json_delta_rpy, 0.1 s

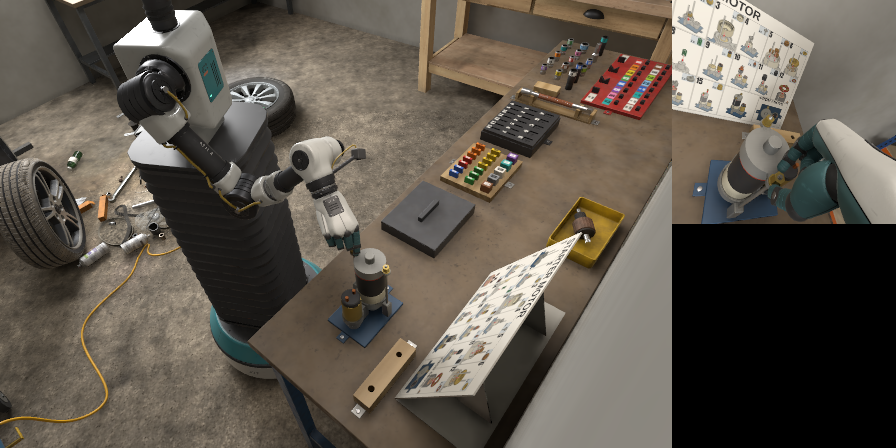R 495 -315 201, 14 -5 -99, 57 -82 12, 7, tips 15 31 124, 15 63 126, 7 44 64, -10 42 56, -22 41 51. Base. Camera 684 -927 970, -23 64 -73, 97 24 -10

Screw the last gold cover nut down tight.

{"arm": {"position": {"x": 0.8, "y": -0.3, "z": -0.5}, "rotation": {"roll": -1.1, "pitch": 0.6, "yaw": 10.4}, "grip": 0.09, "middle": {"middle_x": 0.0, "middle_y": 0.0, "middle_z": 3.0}, "ring": {"ring_x": 0.0, "ring_y": 0.0, "ring_z": 4.0}, "little": {"little_x": 0.0, "little_y": -1.0, "little_z": 3.0}}}
